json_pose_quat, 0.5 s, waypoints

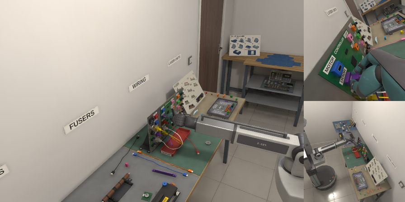R 868 -169 1072, 89 -21 -41, -30 -94 -17, 0, tips 9 41 119, 16 65 123, 7 33 70, -8 29 64, -17 31 57. Base. Camera 411 1176 1964, 34 -81 -47, -94 -35 -6
{"arm": {"position": [0.868, -0.169, 1.072], "rotation": [0.013, 0.821, -0.172, 0.545], "gripper": 0.000, "thumb": [0.009, 0.041, 0.119], "index": [0.016, 0.065, 0.123], "middle": [0.007, 0.033, 0.070], "ring": [-0.008, 0.029, 0.064], "little": [-0.017, 0.031, 0.057]}, "base": [0.000, 0.000, 0.000]}

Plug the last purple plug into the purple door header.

{"arm": {"position": [0.874, -0.169, 1.070], "rotation": [0.019, 0.820, -0.183, 0.541], "thumb": [0.018, 0.057, 0.113], "index": [0.019, 0.041, 0.116], "middle": [0.007, 0.033, 0.071], "ring": [-0.009, 0.030, 0.064], "little": [-0.016, 0.031, 0.057]}}
